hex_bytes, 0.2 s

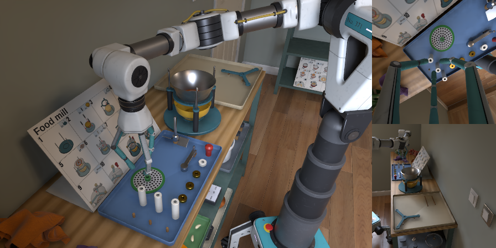R -121 566 544, 1 100 1, 100 -1 1, 35, tips 0 -24 199, 21 12 199, -20 12 199. Base. Camera 717, 0 61 79, 100 -1 0

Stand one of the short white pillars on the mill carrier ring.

7BA7EF8E5800800800CD5800800800800800800800800800800800800
